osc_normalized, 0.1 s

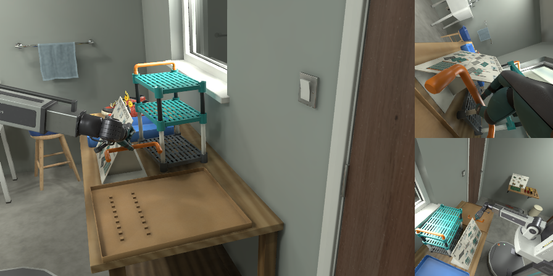R 634 34 182, 46 38 -81, -20 93 32, 0, tips 16 35 122, 16 60 122, 7 33 70, -8 29 64, -18 31 56. Base. Camera 651 -1383 738, 19 91 -36, 98 -21 -2

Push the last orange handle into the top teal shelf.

[0.083, 0.022, 0.135, 0.119, 0.018, -0.003, 1.00, 0.000, 0.000, 0.000, 0.000, 0.000, 0.000, 0.000, 0.000, 0.000, 0.000, 0.000, 0.000, 0.000, 0.000, 0.000, 0.000, 0.000, 0.000]
